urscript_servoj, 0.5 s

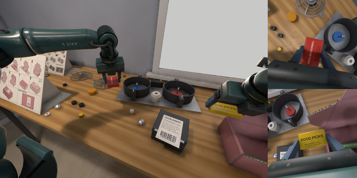R joints 114 49 -92 124 -98 87 -104, 450 -168 962, 51 0 -86, -1 -100 0, 87. L joints 129 52 -115 106 -86 88 -96, 485 286 961, 28 19 -94, 56 -83 0, 54. Torso joints 249. Base. Head 21 33. Camera 113 32 1197, 78 30 -55, 35 -94 0
servoj([1.9856, 0.8627, -1.6106, 2.1655, -1.7123, 1.5102, -1.8208]) # right
rq_move(53) # right
servoj([2.2456, 0.8991, -2.0054, 1.8459, -1.4965, 1.5378, -1.6804]) # left
rq_move(130) # left
set_torso([0.249])
set_base([0.000, 0.000, 0.0000])
set_head([0.3611, 0.5806])

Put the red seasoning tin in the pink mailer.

servoj([1.9849, 0.8627, -1.6110, 2.1645, -1.7128, 1.5096, -1.8217]) # right
rq_move(76) # right
servoj([2.2447, 0.8984, -2.0058, 1.8439, -1.4970, 1.5380, -1.6804]) # left
rq_move(152) # left
set_base([-0.007, -0.028, -0.0054])
set_head([0.3592, 0.5802])
